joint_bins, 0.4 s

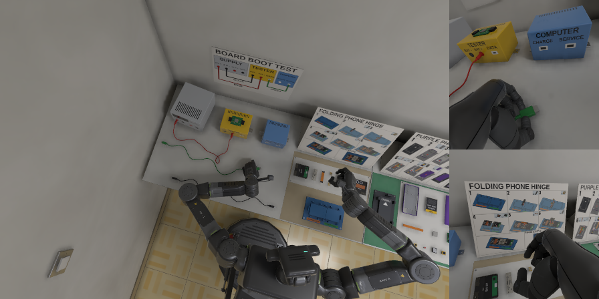R joints 140 52 -113 121 -107 66 -66, 524 -165 219, 25 43 -87, 87 -50 0, 9, tips 18 30 106, 18 64 108, 6 43 74, -10 40 66, -21 39 60. L joints 70 52 -73 127 -148 86 -70, 497 179 -4, 18 -29 -94, -84 -54 0, 4, tips 18 -33 106, 19 -60 108, 7 -44 66, -9 -40 59, -21 -40 53. Torso joints 184. Base. Camera 191 282 1416, 25 7 -97, 28 -96 0

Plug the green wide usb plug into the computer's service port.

128 128 128 128 128 128 128 25 128 128 128 128 128 128 128 128 128 128 128 128 128 128 128 136 128 128 131 134 134 129 0 128 128 128 128 128 128 128 127 126 127 128 127 128 128 128 128 128 128 128
